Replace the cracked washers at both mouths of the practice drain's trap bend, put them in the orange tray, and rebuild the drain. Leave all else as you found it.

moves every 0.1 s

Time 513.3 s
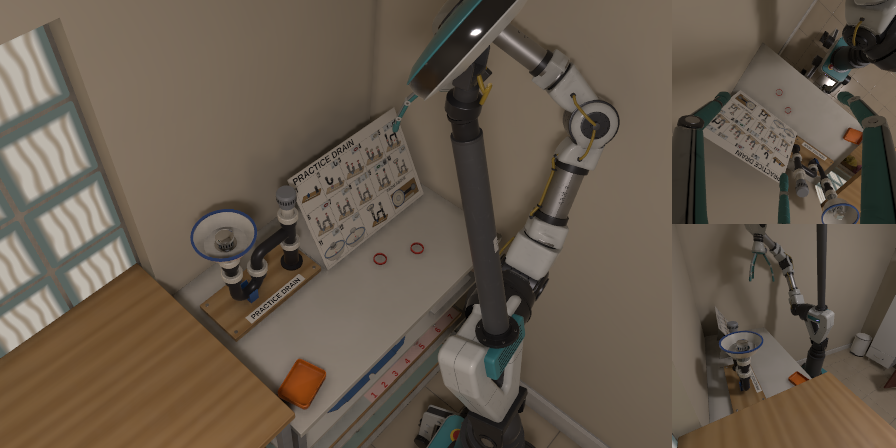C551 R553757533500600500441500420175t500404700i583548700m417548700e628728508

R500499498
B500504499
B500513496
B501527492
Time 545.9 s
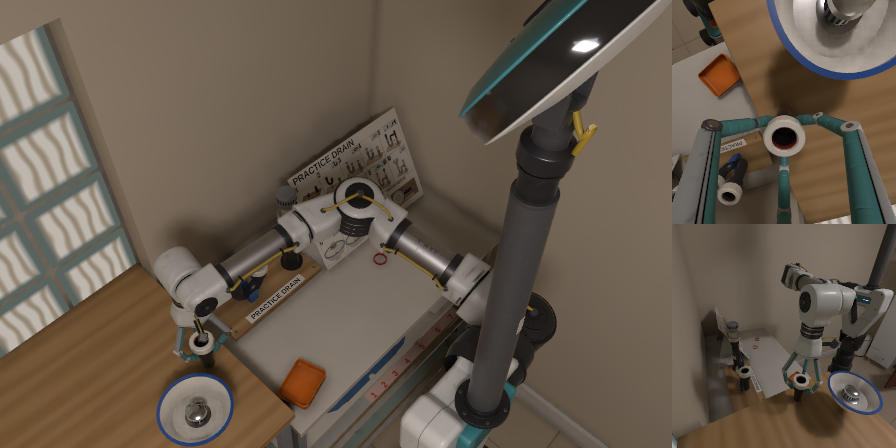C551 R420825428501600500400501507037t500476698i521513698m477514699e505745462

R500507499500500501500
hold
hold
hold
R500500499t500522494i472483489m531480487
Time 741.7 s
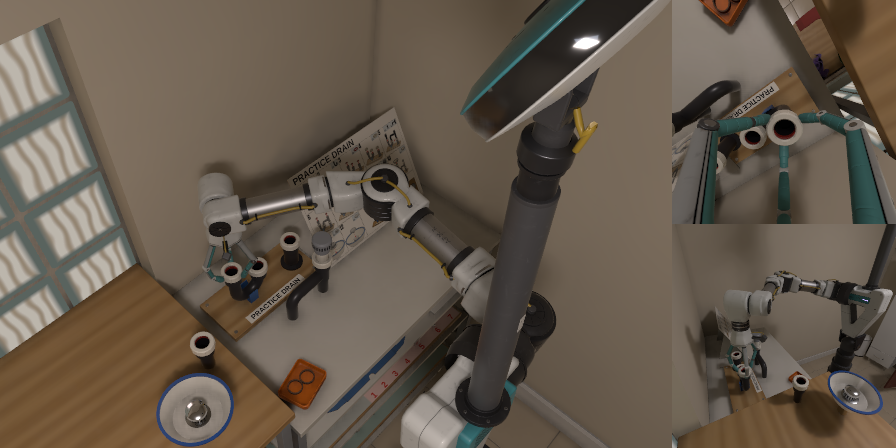C551 R428836488500600500409500541046t500471698i526516699m475515699e520753480

R499498498500567500500
R499497498500567500500e497493496
R499497498500568500500i458474481m541478482
R499497498500568500500
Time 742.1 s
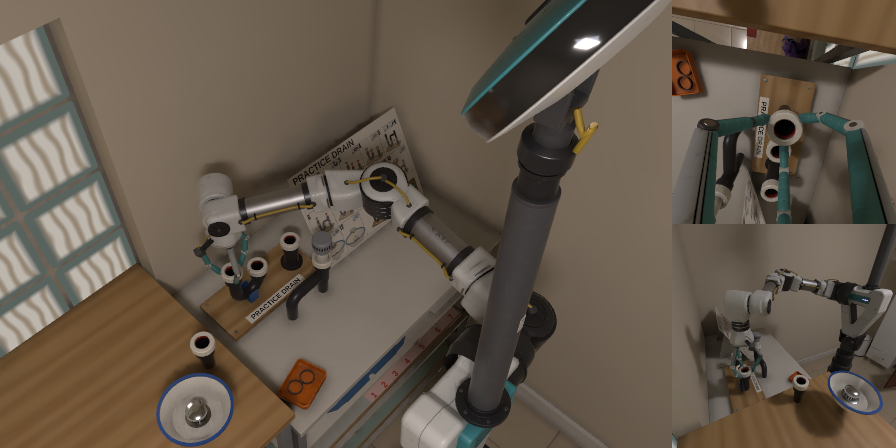C551 R428836488500600500467501594046t500471698i527516699m475515699e519751479

R499498498501568501500e497494497
R499498499501567501500
R499497499500564500500
R499497499500545500500
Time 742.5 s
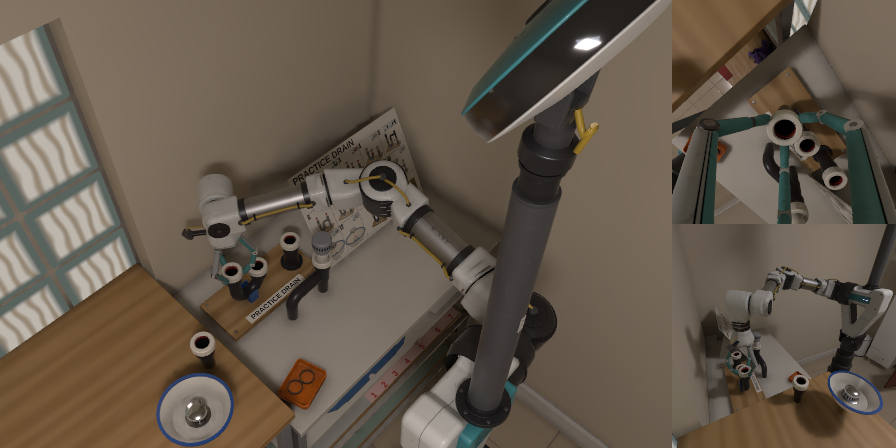C551 R428837488500600500545500589046t500471698i527515699m475516699e519749478

R500497499500524500500
R500497499e498498498
Rt500531490i457475481
hold
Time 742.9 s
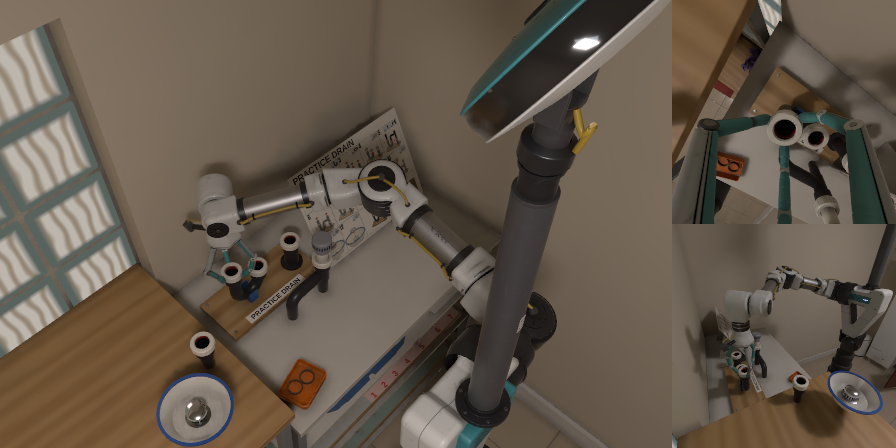C551 R428837488500600500563500578046t500472698i527516699m475516699e519748478

hold
R500497499500497501500t500523493i467481487m531482488
R500497499500495501500t500508498i488493497m511494497
R500497499500494500500t500499500i501500500m500501500
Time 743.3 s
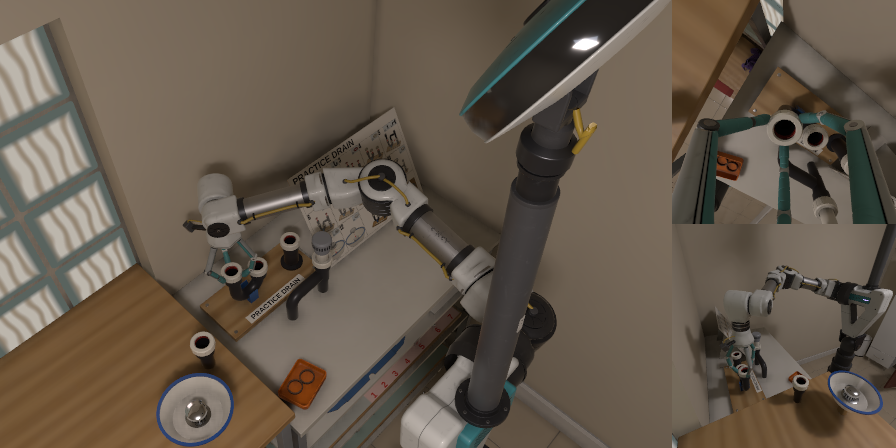C551 R428836488500600500561500580047t500471698i527516699m474515699e519748478

R500498499500490500500t500499500i502500500m500501500
R500498499500473500500t500499500i502500500m500502500
R501498499500453500500t500498500i502500500m500502500e499507501
R501499499500440500500t500497500i503501500m499502500
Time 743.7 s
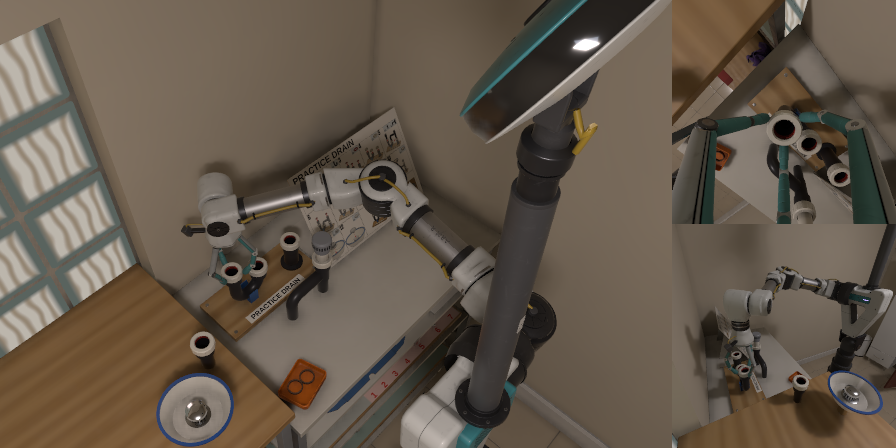C551 R428836488500600500535500594053t500468698i529517699m471517699e519749479

R500500498500435500500t500497500
R500500498500433500500t500499500e500510501
R501499498500432500500t500499500i501501500m498501500
R501499498501432500500t500499501m498500500e499507501
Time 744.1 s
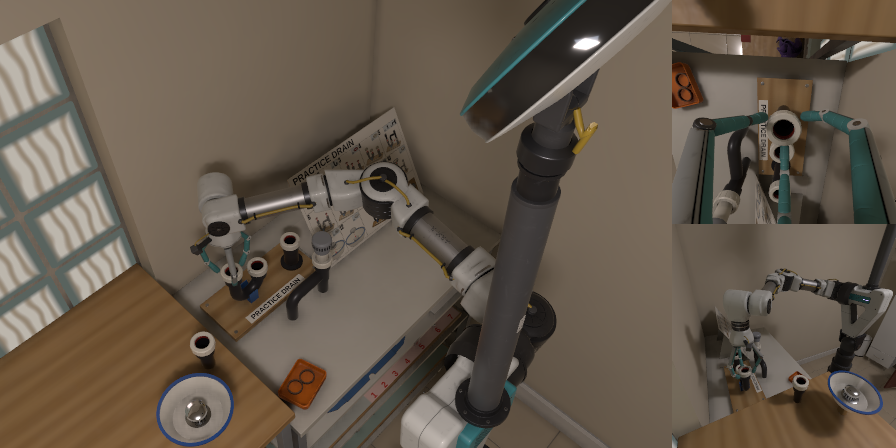C551 R428836488500600500458500591057t500466698i531518699m470518699e520751479

R501499498501433500500t500498501
R500499499500433500500e498505499
R500498499500433500500m499500500
R500499498500432500500t500499500
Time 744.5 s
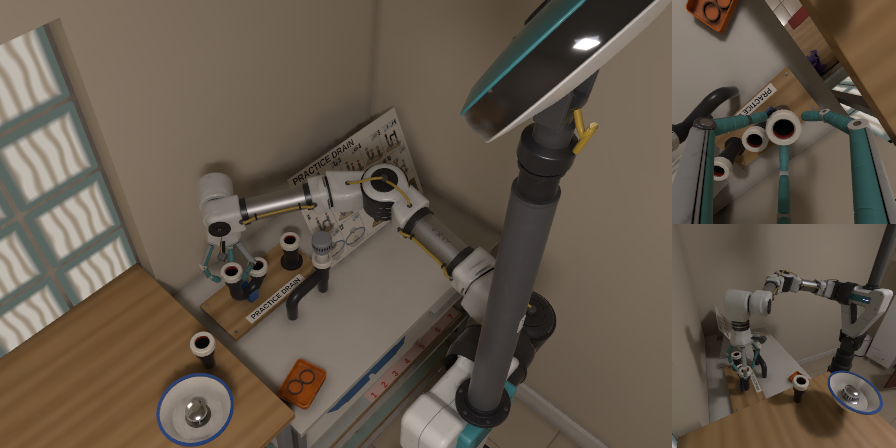C551 R428836488500600500405500532059t500464699i532518699m469518699e520753480

R500499498501432500500
R500499499501432500500e499507500
R500498499500433499500
R501498499500433499500e497504498
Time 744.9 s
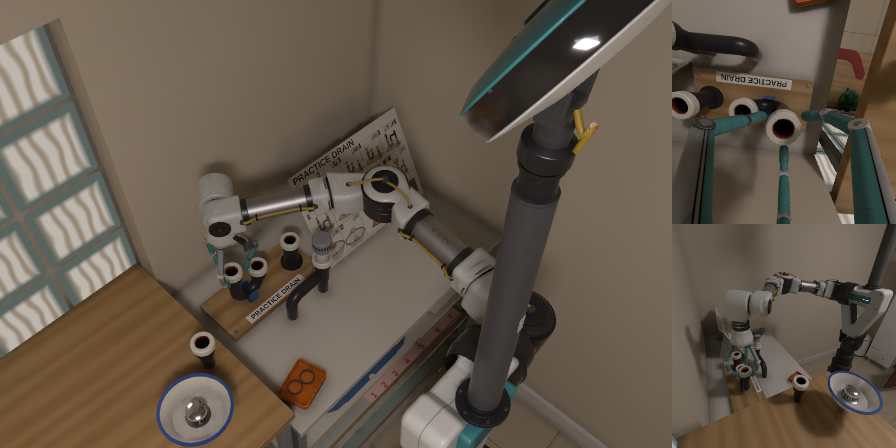C551 R428836488500600500412500452060t500463699i532518699m468518699e520755480

R501499498500433500500
R500499498500432500500e499505499
R500499498501432500500
R500499498501432500500e498504499
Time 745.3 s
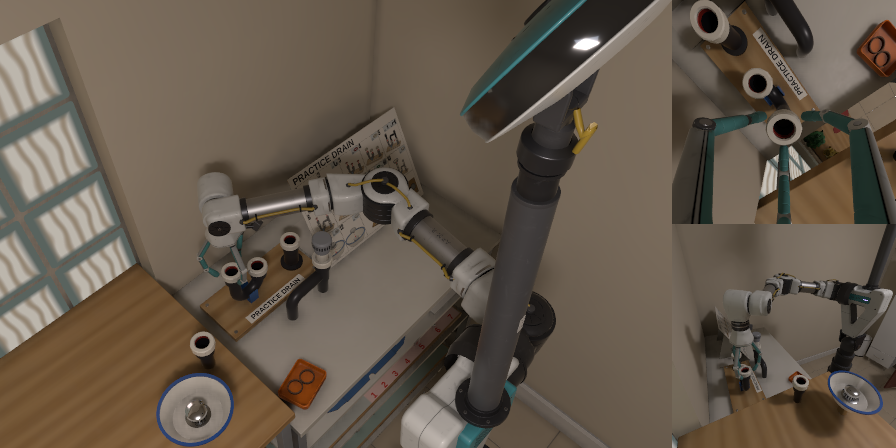C551 R428836488500600500475500403060t500463699i532518699m468518699e520757480

R501499498500433500500
R501499499500433500500
R500499499500433500500e499504499
R500499499500432500500
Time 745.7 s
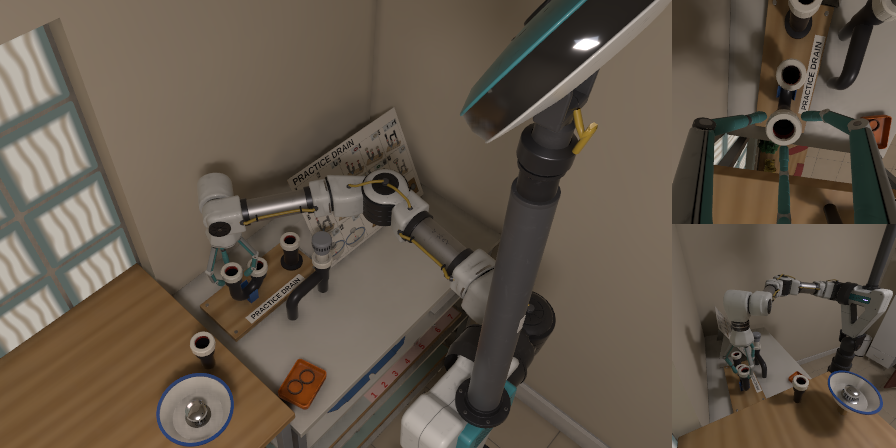C551 R428836488500600500553500415060t500463699i532518699m468518699e520758481

R500498498500436500500
R500498498500455500500
hold
hold
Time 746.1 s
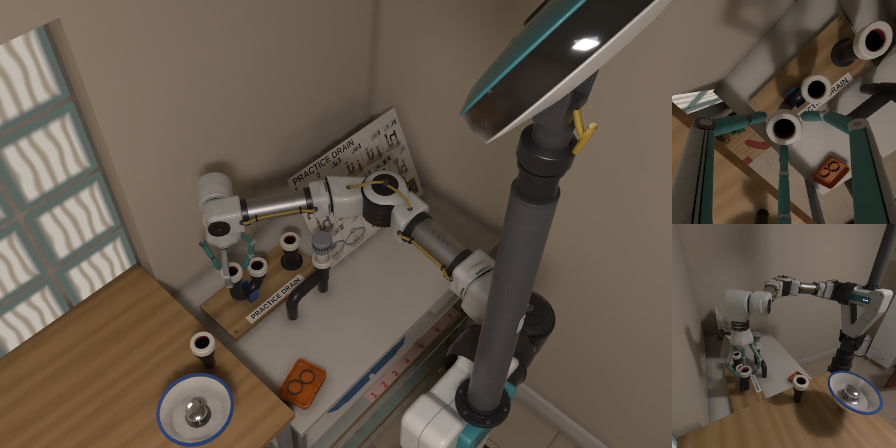C551 R428836488500600499591500459060t500463699i532518699m468518699e520759481

hold
hold
R501499499501502500500t500502500i498499500m502499500
R501499499501504500500t500504500i496498500m504498500
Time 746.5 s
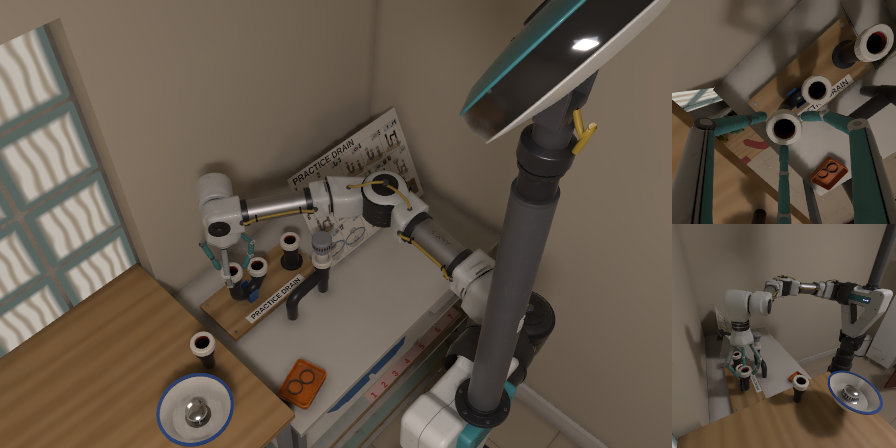C551 R428836488500600500591500459058t500464699i531518699m469518699e520759481

R500499499500506500500t500504500e499498498
R500499498500510500500t500504500i496498500m504498500
R500499498500527500500t500504500i496498500m504498500
R500499498500546500500t500506499i492495499m507495499
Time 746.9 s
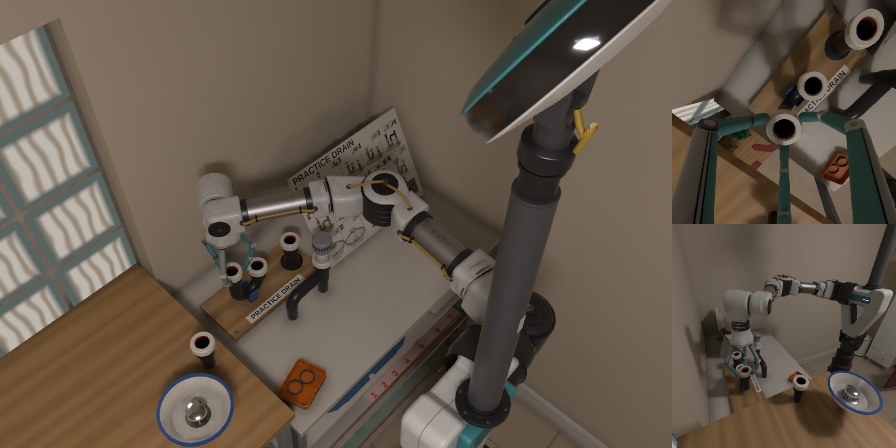C551 R428836488500600500580500441051t500468699i528515700m473516699e520758481

R500499498500560500500t500521494i472485491m526484491e499497498
R500499498500566500500t500535487i455476480m542475481
R500499498500567500500t500537486i452475477m545473478
R501498498500568500500t500534488i455476479m543475480e500498499
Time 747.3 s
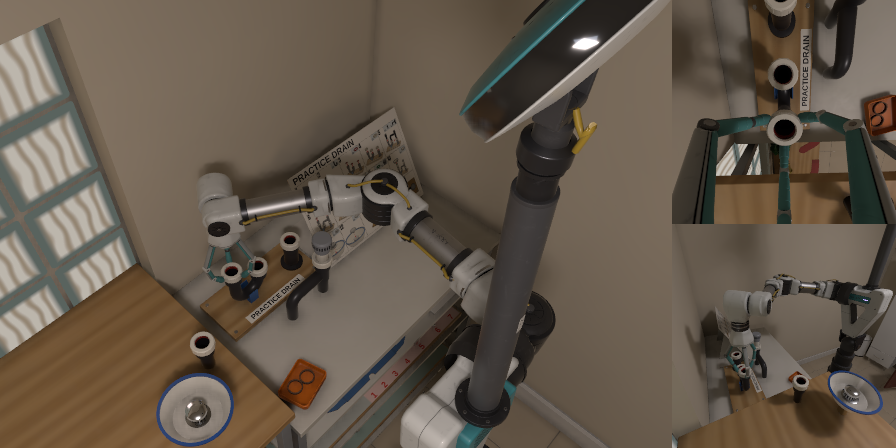C551 R428837488500600500515500401046t500471698i527514699m475515699e520758480

R501498498500568500500t500533489i455477480m542475481
R500498497501568500500t500532489
R500498497501567500500i456477481e499498498
R500498497500567500500m542476481
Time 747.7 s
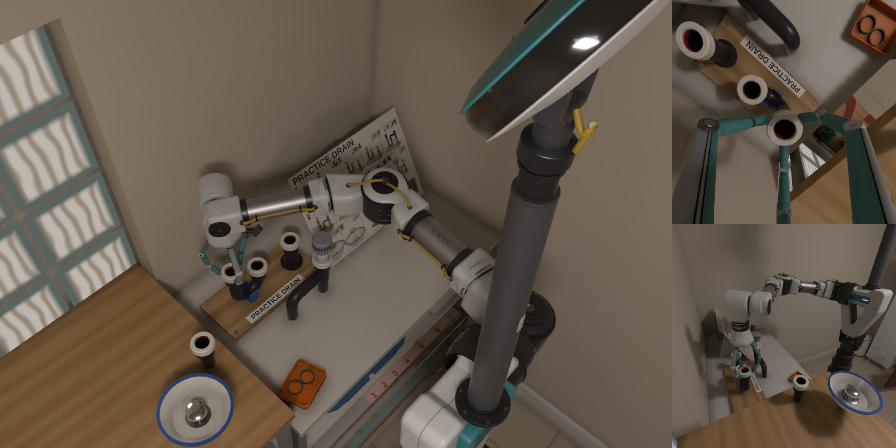C551 R428837488500600500439500421046t500471698i527515699m474515699e520757480

R500498497500567500500e497495497
R500498498500568500500
R500498497500568500500
R499498497500568500500e498496497
